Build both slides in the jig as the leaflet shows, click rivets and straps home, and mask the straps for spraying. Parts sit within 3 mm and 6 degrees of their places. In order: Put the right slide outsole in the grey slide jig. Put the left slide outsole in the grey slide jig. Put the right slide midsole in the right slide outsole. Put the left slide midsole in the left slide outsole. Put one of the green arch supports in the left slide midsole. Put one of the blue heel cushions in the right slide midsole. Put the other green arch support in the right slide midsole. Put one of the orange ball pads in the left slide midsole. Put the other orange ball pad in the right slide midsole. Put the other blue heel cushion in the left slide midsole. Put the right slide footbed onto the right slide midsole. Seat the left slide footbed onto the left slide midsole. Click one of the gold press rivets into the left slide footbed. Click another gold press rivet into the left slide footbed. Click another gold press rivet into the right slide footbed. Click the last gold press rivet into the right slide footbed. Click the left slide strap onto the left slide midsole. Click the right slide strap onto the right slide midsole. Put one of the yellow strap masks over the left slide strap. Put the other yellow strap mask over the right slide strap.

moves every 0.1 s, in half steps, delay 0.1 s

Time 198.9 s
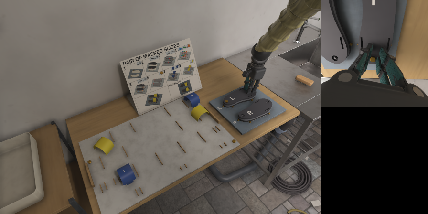C545 R610696472500600500477500597021e610543398

hold
R500492500
R500484500500500500479
R500488498
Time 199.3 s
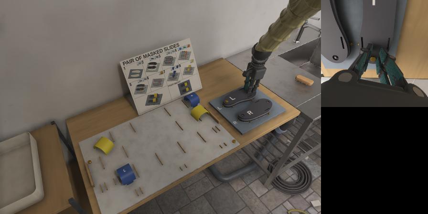C545 R610695473500600500477500597021e610542398

R499498496
R498508498
R498514500
R500516500
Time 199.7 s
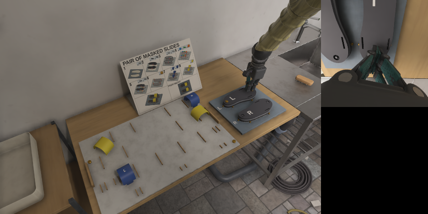C545 R610696472500600500477500597000e610543398

R500514498
hold
R500512498
hold
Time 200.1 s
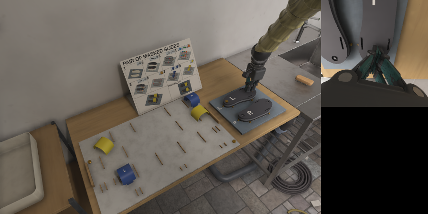C545 R610696472501600501477500597000e610543398

hold
R501492496
R497474491
R486460474498502502500
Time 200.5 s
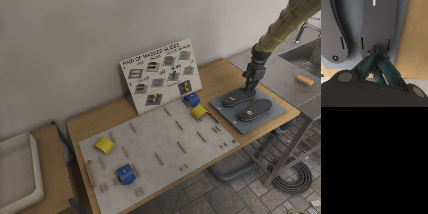C545 R610695472500600500477500597000e610542398

R473458449500506500528
R457468421500516500500e454456455
R445482397500528500500e438462456
R437492385500538498500e435470460
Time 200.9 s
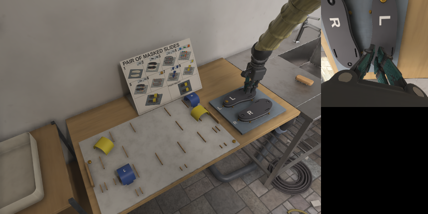C545 R604689461499600499485500599021e605533389

R437496383500542498500e439478464
R441500384500544500500e440486469
R440504390498544502500
R441506394498544502500
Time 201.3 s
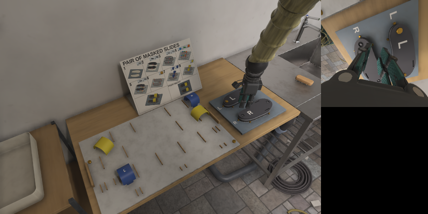C545 R589688433500600501521499598028e586524374

R444510400498544502500
R448514405496544501500
R448512403496542501500
R450506405498530500500e452490456
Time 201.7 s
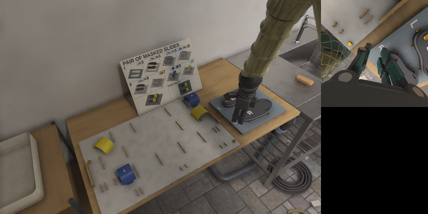C545 R577690411500600500551500586028e575521364

R456508416500518500500e464496470
R468520443
R484532471498504502500
R495532491498502502500
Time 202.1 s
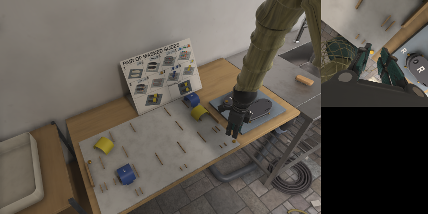C545 R570693398501600500558499581028e569520361

R498520498
R498508498
R501506496
R500506500
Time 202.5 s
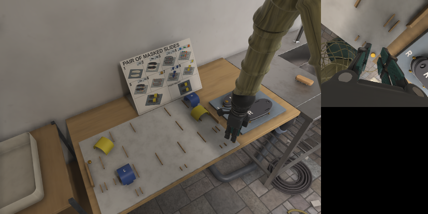C545 R570697397500600500559500581028e570523366

R500506502
hold
hold
R500498498
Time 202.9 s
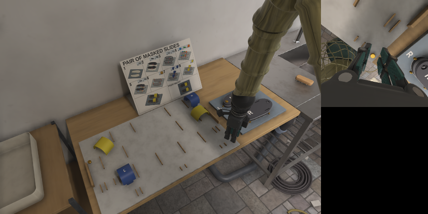C545 R570698398500600499559500581028e570524367

hold
hold
hold
R500510498
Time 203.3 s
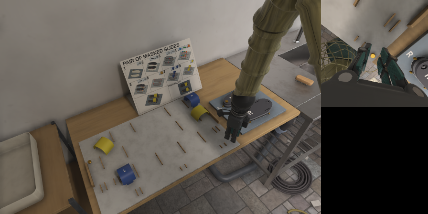C545 R570698398500600500559500581028e570524367

R502522498
R502526500
R500520500
R498510498
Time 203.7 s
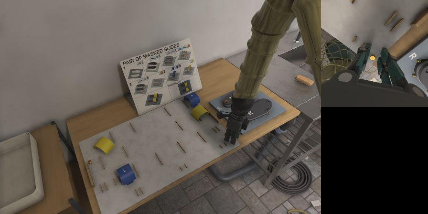C545 R570703398500600499559500581028e571527371

R501502496500500500483
R500500498
hold
hold
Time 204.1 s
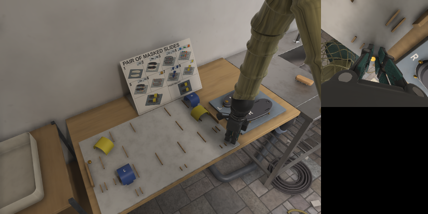C545 R570704397500600499559500581015e571528373

R500496500
R502480502
R507462507
R525450522
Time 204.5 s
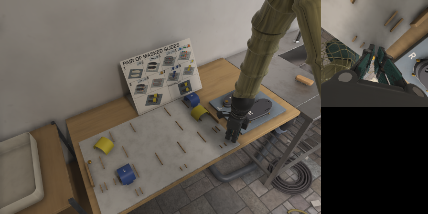C545 R570701398500600499559501581011e571526371

R532456529
R519480519
hold
hold
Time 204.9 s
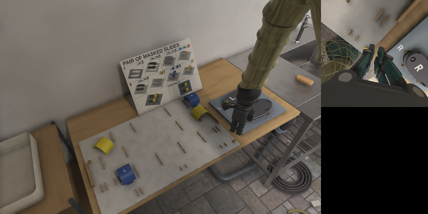C545 R575694402500600499559501581011e574521365

hold
hold
hold
hold
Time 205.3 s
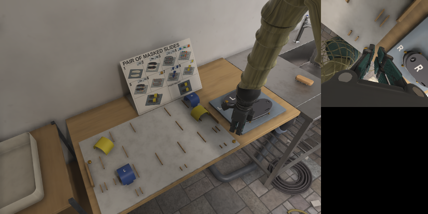C545 R575694402500600499559500581011e573521365

hold
hold
hold
hold
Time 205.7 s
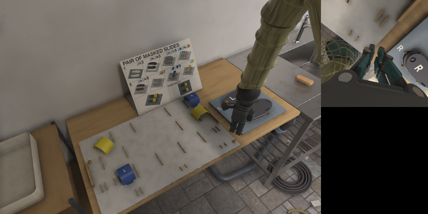C545 R575694402500600499559500581011e573521365

R498500498500500500517
R489500490
R481500481
R477506478
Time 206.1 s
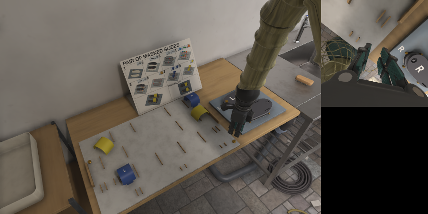C545 R573694401500600499559500581028e573521365

R481514481
R489516490
R496514497
R500512498502500500500
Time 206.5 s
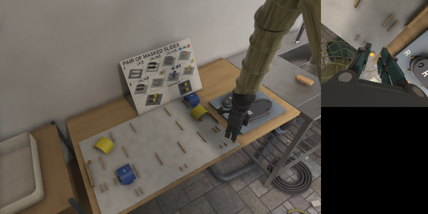C545 R570697398500600499559500581028e570523366

R500510498
R500506498
hold
hold
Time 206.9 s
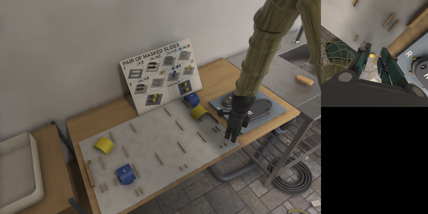C545 R570699398500600500559500581028e571524368

hold
R500500500
hold
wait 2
R499510496
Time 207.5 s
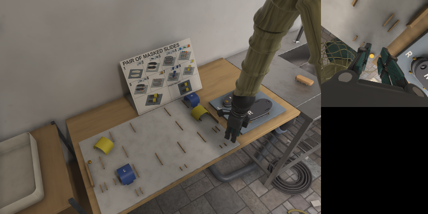C545 R570699398500600500559500581028e571524368

R497522493
R499524496
R500518500
R500510498
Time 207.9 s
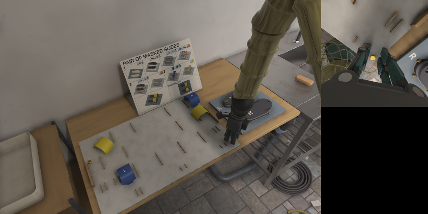C545 R570703398500600500559500581028e571527372

R500504498
hold
hold
hold
R498500498500500500482
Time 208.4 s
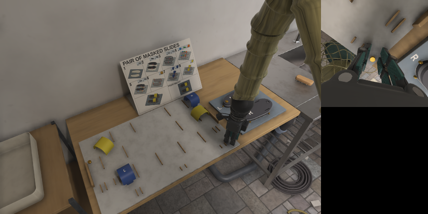C545 R570704398500600500559500581028e572528373

hold
R500500500
hold
hold
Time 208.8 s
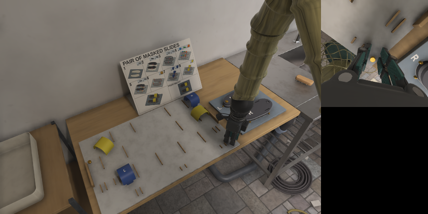C545 R570704398500600500559500581028e572528374

hold
hold
hold
R500496500
R502476500
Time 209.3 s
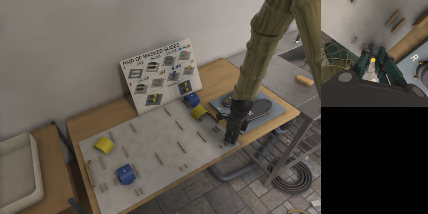C545 R570704398500600500559500581015e572528374

R507456505
R523448520
R544450543500498500500
R566464569e533488499
